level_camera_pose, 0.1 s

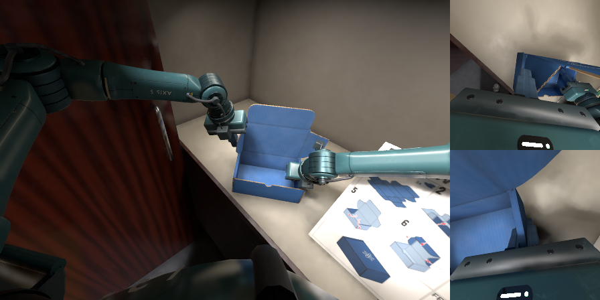R 251 487 387, 9 86 49, 98 1 -20, 9. L 32 363 435, 30 93 23, 94 -24 -25, 0. Base. Head 12 42. Camera 510, 0 67 74, 100 0 0
R563622347509586549598501480009 L508591359530593523594476475000 B500500500 E500500

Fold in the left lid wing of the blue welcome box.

R563624347512586550597499477004 L515589357527589536594483471000
